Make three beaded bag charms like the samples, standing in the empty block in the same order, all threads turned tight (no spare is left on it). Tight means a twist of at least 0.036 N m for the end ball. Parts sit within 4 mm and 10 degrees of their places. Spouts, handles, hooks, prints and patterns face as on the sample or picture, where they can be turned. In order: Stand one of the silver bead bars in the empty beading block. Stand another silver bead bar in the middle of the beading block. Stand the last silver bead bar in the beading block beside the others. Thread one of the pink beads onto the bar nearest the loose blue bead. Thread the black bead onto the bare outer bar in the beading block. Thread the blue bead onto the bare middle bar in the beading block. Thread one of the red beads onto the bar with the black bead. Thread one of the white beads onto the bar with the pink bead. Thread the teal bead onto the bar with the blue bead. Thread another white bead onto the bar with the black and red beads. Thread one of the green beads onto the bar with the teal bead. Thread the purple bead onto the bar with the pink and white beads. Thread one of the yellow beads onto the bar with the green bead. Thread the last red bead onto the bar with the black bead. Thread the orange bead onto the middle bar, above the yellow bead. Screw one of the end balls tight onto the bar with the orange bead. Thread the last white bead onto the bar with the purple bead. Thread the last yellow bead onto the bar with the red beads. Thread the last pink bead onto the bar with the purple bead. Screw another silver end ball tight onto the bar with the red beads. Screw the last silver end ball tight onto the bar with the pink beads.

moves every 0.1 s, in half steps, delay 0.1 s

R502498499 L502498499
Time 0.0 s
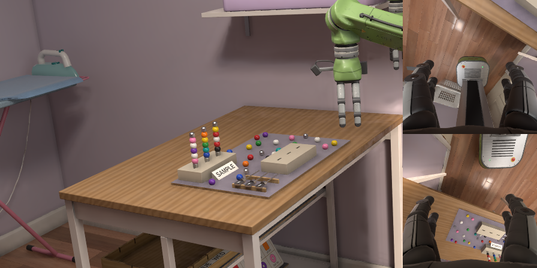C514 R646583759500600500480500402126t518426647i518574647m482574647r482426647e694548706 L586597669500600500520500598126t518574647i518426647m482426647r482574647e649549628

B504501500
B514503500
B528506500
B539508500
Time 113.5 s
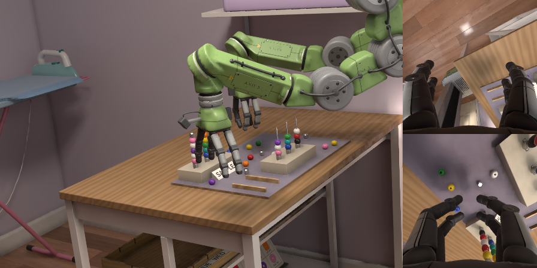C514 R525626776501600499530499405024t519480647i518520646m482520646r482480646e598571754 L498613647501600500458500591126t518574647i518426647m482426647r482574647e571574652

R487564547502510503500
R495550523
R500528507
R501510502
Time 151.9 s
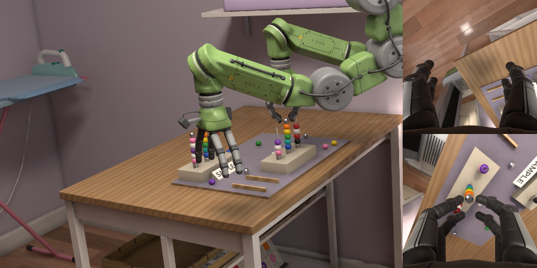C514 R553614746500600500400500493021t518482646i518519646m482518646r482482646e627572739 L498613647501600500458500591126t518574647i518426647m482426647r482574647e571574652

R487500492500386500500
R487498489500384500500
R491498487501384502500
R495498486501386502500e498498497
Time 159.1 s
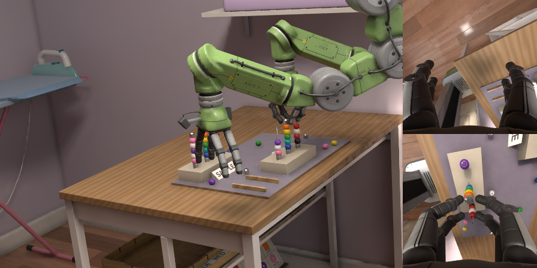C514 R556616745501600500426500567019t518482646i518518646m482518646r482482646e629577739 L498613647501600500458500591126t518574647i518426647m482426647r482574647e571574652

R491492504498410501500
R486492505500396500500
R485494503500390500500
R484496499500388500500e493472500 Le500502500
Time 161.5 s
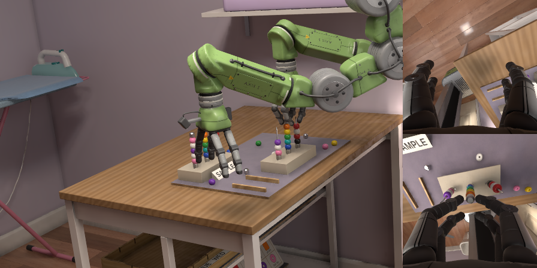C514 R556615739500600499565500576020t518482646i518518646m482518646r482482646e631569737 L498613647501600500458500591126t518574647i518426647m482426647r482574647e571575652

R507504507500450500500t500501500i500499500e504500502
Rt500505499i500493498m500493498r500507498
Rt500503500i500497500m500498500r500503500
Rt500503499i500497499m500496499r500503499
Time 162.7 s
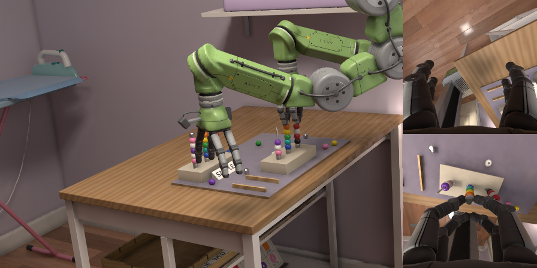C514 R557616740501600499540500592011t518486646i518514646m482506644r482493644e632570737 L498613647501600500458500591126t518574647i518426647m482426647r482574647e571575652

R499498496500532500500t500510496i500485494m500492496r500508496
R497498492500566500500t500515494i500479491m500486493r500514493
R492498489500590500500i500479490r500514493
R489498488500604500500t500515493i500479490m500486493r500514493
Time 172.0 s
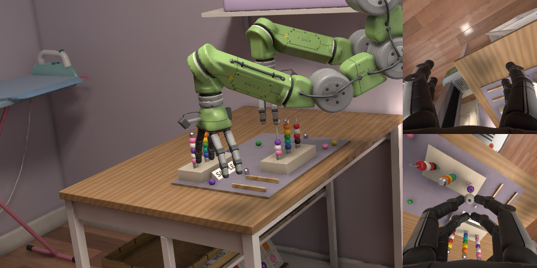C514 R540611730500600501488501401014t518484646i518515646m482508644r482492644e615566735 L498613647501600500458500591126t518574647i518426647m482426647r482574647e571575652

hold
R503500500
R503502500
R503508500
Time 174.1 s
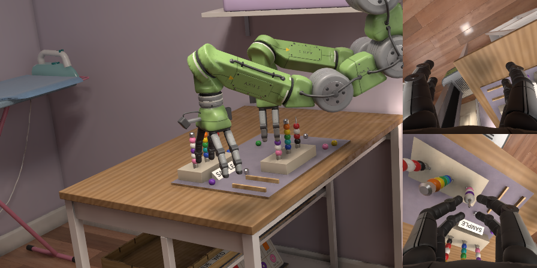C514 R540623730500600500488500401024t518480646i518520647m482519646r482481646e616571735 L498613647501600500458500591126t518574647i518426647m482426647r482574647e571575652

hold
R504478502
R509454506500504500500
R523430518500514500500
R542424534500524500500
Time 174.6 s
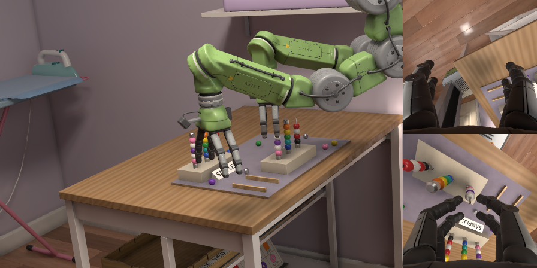C514 R540618731500600500487500401024t518480646i518520647m482520647r482480646e616570735 L498613647501600500458500591126t518574647i518426647m482426647r482574647e571575652

R562438556500538500500
R578466572500550500500
R588496577500558497500
R589516579500562497500
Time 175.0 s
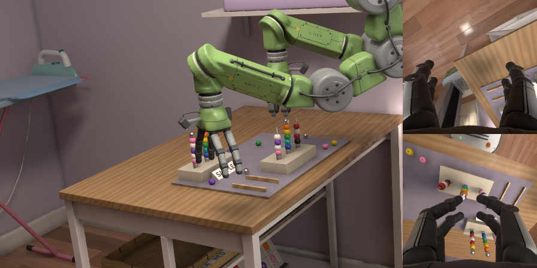C514 R552606741499600500462499407024t518480646i518520647m482520647r482480646e626566738 L498613647501600500458500591126t518574647i518426647m482426647r482574647e571575652

R588532577500562497500
R584542575500562497500
R581552572500562497500
R580558571502562499500
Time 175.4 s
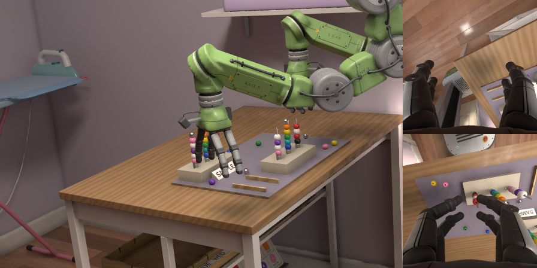C514 R569612757500600499426499433024t518480646i518520647m482520647r482480646e641572739 L498613647501600500458500591126t518574647i518426647m482426647r482574647e571575652

R578564567502560499500
R573570564502556499500
R566578558502544499500e534534483
R558580550502532499500
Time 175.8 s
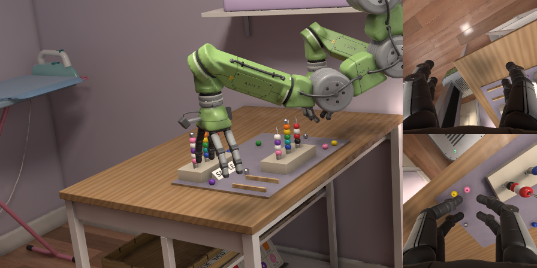C514 R583623770500600500406499465024t518480646i518520647m482520647r482480646e651582737 L498613647501600500458500591126t518574647i518426647m482426647r482574647e571575652

R539568534502520499500
R520552518
R509528506
hold
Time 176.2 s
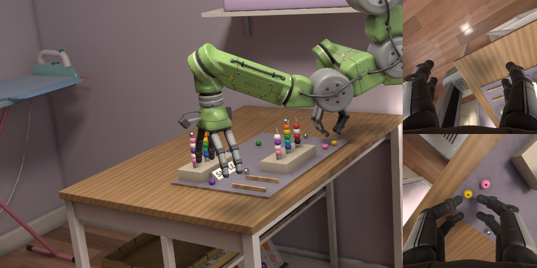C514 R593638779500600500401500486024t518480646i518520647m482520647r482480646e655587734 L498613647501600500458500591126t518574647i518426647m482426647r482574647e571575652

hold
hold
R501512502
R502524503498502501500t500502501i500497500m500497500r500501501
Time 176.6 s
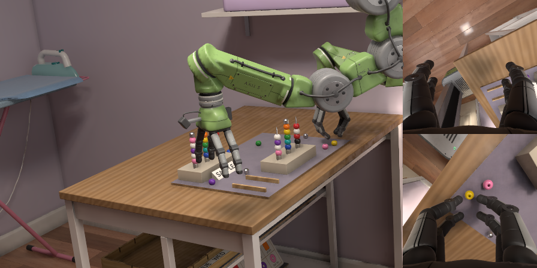C514 R594641779500600500401500485024t518480646i518520647m482520647r482480646e656587734 L498613647501600500458500591126t518574647i518426647m482426647r482574647e571575652

R502530503t500504501i500494500m500495500r500504501
R501528502t500504500
R503518500i500499500m500499500r500502500
Rt501505498i500494498m500495498r500506498
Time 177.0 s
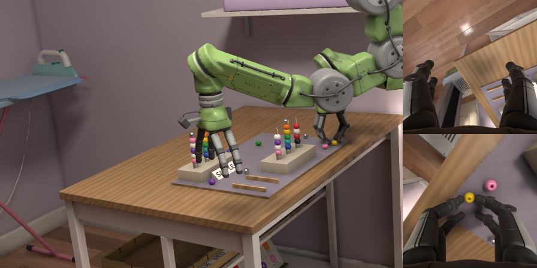C514 R594646780500600499401500486017t518483647i518516647m482517647r482482647e656589734 L498613647501600500458500591126t518574647i518426647m482426647r482574647e571575652

Rt501507498i500491496m500492497r500508497
R502502499r500508497
Ri500490496
Ri500491497
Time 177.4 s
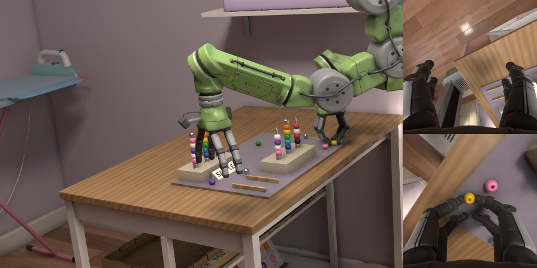C514 R594647780500600500401500486015t519484646i518515646m482510644r482489644e656589734 L498613647501600500458500591126t518574647i518426647m482426647r482574647e571575652

hold
hold
R498480497501498502500
R493456493501496502500
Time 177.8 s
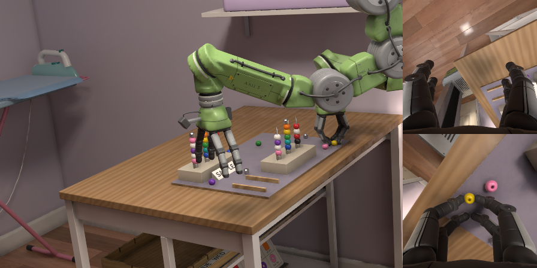C514 R594647779500600499401500486015t519484647i518515646m482508644r482491644e656589734 L498613647501600500458500591126t518574647i518426647m482426647r482574647e571575652

R476430483500490500500
R460416472500484500500
R444414464500478500500
R438420458500476500500
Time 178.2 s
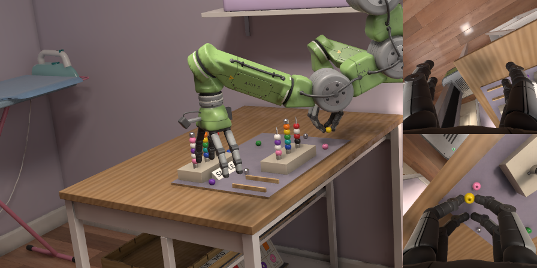C514 R587632775499600500403499477015t519484647i518515646m482508644r482491644e653586736 L498613647501600500458500591126t518574647i518426647m482426647r482574647e571575652

R431426456500476500500
R429430455500476500500t499506498i501492498
R426436452497476500500i501492498
R428446451498480501500i501492497
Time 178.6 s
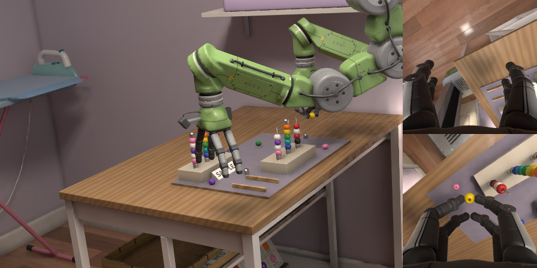C514 R572616766500600501408500460015t518484647i518515646m482508644r482491644e643578740 L498613647501600500458500591126t518574647i518426647m482426647r482574647e571575652

R438464458498488501500i501491497
R456482470498494501500i502491497
R477494485i502491497
Ri502491497
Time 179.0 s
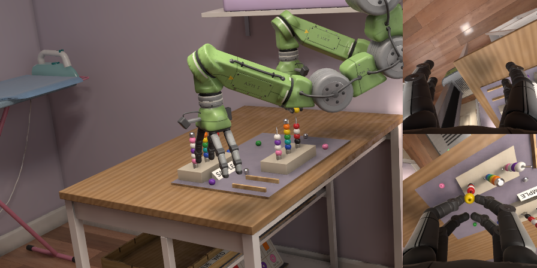C514 R560610758500600500412500453014t518484647i518515647m482508644r482491644e632572742 L498613647501600500458500591126t518574647i518426647m482426647r482574647e571575652

Ri502491497
Ri502491497
Ri502491497
Ri502491497
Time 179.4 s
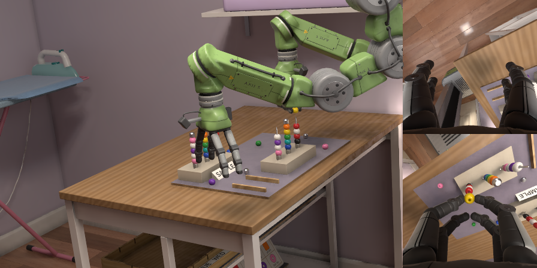C514 R560610758500600500412500453014t518484647i518515647m482508644r482491644e631573742 L498613647501600500458500591126t518574647i518426647m482426647r482574647e571575652

R503504500i502491497
R504512502i502491497
R504520502i502491497
R504524502i502491497
R501526502i502491497
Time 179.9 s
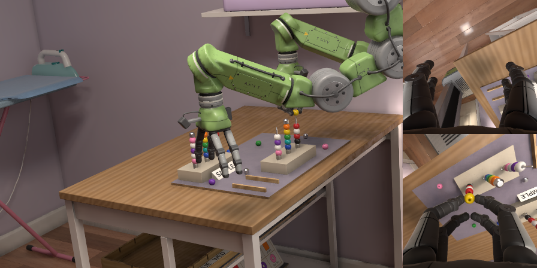C514 R560613758500600500412500453014t518484647i518515647m482508644r482491644e631575742 L498613647501600500458500591126t518574647i518426647m482426647r482574647e571575652

R501528502i502491497
R503524500502500499500t500503499i501496499
Rt500501500i500499500
Rt500499500i500501500m500501500r500499500
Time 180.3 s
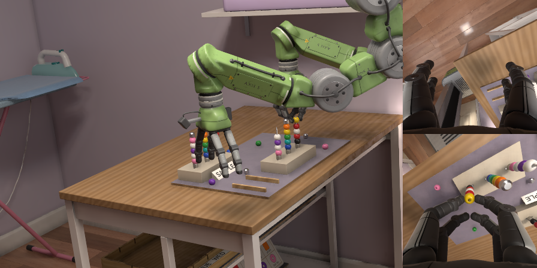C514 R560619758500600500412500453015t518484647i518515647m482508644r482491644e632578741 L498613647501600500458500591126t518574647i518426647m482426647r482574647e571575652

Rt500498500i500502500m500502500r500498500
Rt500497499i500502499m500503500r500497500
Ri500503499m500504500r500496500
Rt500497500i500503500m500506501r500494501
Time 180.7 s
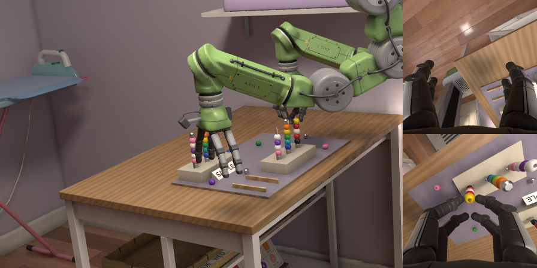C514 R560619758500600500412501453019t518482647i518517647m482510644r482490644e632578741 L498613647501600500458500591126t518574647i518426647m482426647r482574647e571575652

Rm500507502r500493502
Rm500507502r500494502
Rm500505502r500495502
hold
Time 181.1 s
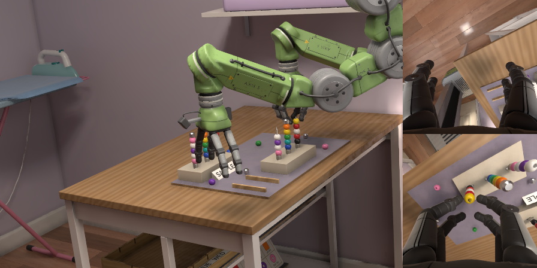C514 R560619758500600500412501453024t518479647i518520647m482517645r482483645e632578741 L498613647501600500458500591126t518574647i518426647m482426647r482574647e571575652

Rm500502501
hold
R504490502r500499500
R507470503
R523460511500504500500
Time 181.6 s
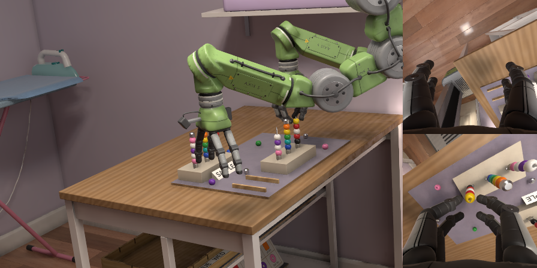C514 R560617758500600500412500453025t518479647i518520647m482520647r482480646e632578741 L498613647501600500458500591126t518574647i518426647m482426647r482574647e571575652

R547464525500508500500
R568488537500514500500
R578520543500518500500e565496491 Le500502500
R575552542500518500500
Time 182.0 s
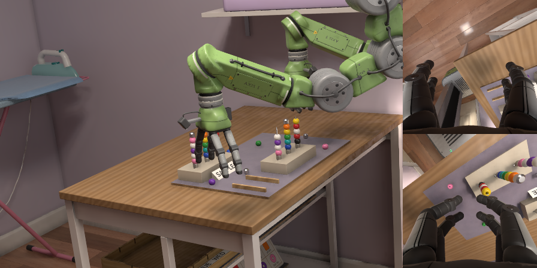C514 R570612764500600500409500460025t518479647i518520647m482520647r482480646e638575741 L498613647501600500458500591126t518574647i518426647m482426647r482574647e571575652

R564570538500520500500
R550586528502520499500
R537592520502516499500
R524584513500512500500
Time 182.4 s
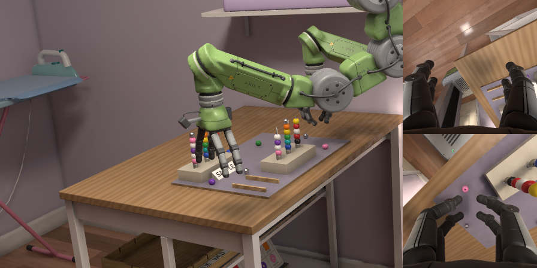C514 R583628771500600500404500473025t518479647i518520647m482520647r482480646e649581738 L498613647501600500458500591126t518574647i518426647m482426647r482574647e571575652

R515566507
R507542503
R503518500
hold
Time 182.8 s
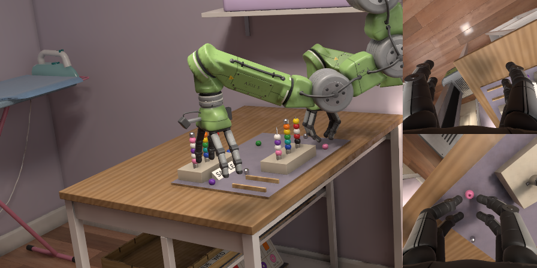C514 R585641772500600500403500477025t518479647i518520647m482520647r482480646e652587737 L498613647501600500458500591126t518574647i518426647m482426647r482574647e571575652

R502498499
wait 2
R501510502500502500500
R501524502t500503500i500497500m500497500r500502500
R503530500t500505500i500495500m500495500r500504500
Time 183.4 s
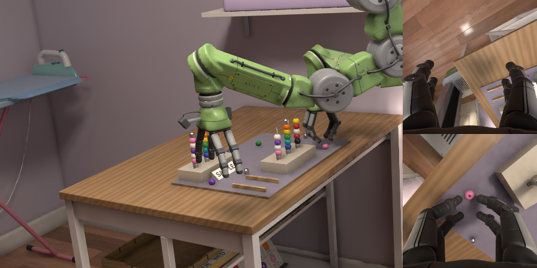C514 R585641772500600500403500477025t518479647i518520647m482520647r482480646e653587737 L498613647501600500458500591126t518574647i518426647m482426647r482574647e571575652

R503528500t500505500i500495500m500495500r500504500
R503518500t500504500i500496500m500496500r500504500
Rt500503499i500496499m500496499r500503499
Rt500506497i500491497m500492497r500507497
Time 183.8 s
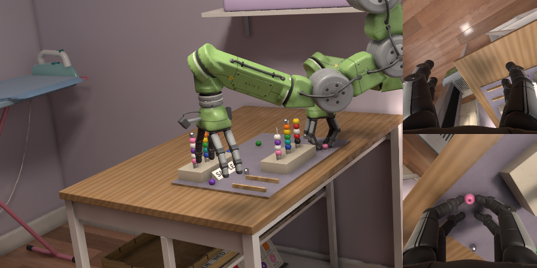C514 R585647773500600500403500477017t518483647i518516647m482515647r482483646e653589736 L498613647501600500458500591126t518574647i518426647m482426647r482574647e571575652

hold
Rt500506498i500490497m500494498r500506498
hold
hold
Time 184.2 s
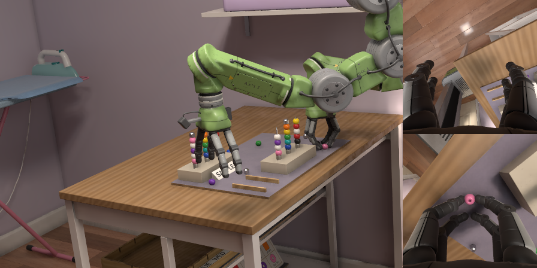C514 R585647773500600500403500477015t518485646i518516646m482508644r482490644e653589736 L498613647501600500458500591126t518574647i518426647m482426647r482574647e571575652

hold
R502480499
R499454496
R490426490500494500500
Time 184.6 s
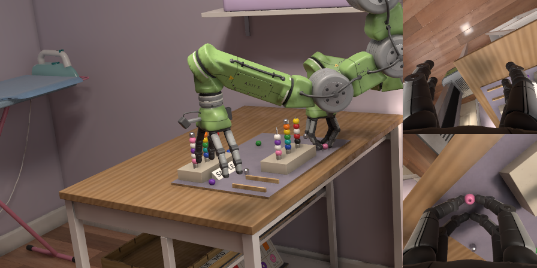C514 R585647772500600500403500477015t518485646i518516647m482507644r482491643e653589736 L498613647501600500458500591126t518574647i518426647m482426647r482574647e571575652

R482410481500488500500
R468406469500484500500
R455414458502480499500
R444424449500478500500
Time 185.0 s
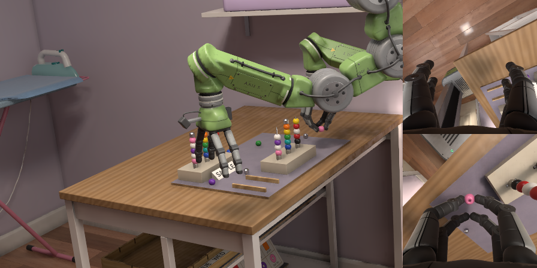C514 R581628769500600500404500470015t518484647i518515647m482507644r482491643e650583738 L498613647501600500458500591126t518574647i518426647m482426647r482574647e571575652

R438434444499476498500
R433446437499476498500
R428456434498478501500
R427466432498478501500
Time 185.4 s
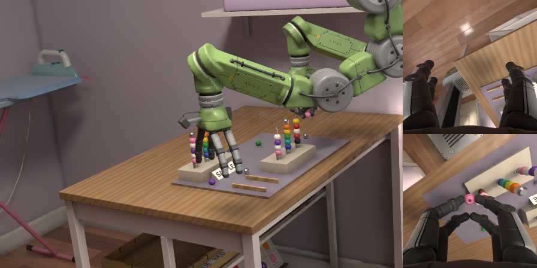C514 R567614757501600501411501455015t518484647i518515647m482507644r482491643e639575740 L498613647501600500458500591126t518574647i518426647m482426647r482574647e571575652

R424474429498478501500
R423484430498482501500
R427492432500486503500
R442504446500492503500
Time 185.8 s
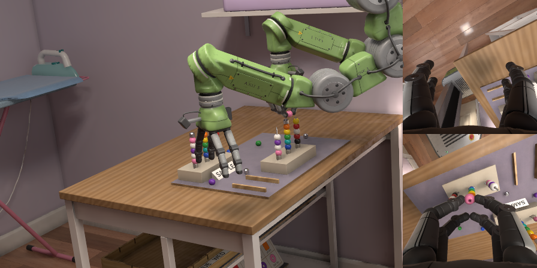C514 R551609742501600501419501442015t518484647i518515647m482507644r482491643e624570738 L498613647501600500458500591126t518574647i518426647m482426647r482574647e571575652

R462512464
R481510484
hold
R504500502498498501500
